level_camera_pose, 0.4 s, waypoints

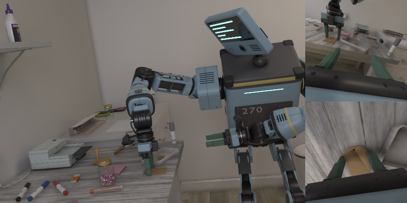R -80 481 1261, 0 100 0, 16 0 99, 60. L 180 430 1362, -98 7 16, 16 0 99, 83. Camera 494, -2 16 99, 99 14 0
R480620565500600500516500599060 L545607591402507516516500599083

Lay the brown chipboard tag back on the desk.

R480621565500600500516500599071
